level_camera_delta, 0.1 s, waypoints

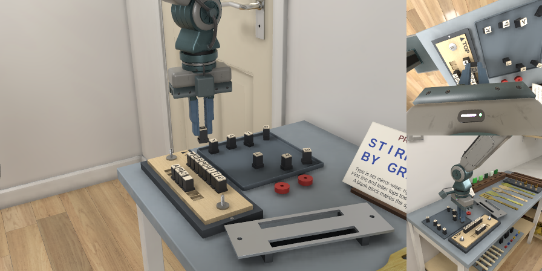R -19 343 841, 0 100 0, 97 0 25, 14. Base. Camera 440, -2 39 92, 100 5 0

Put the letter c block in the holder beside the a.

R460503468500484501486 B500500500
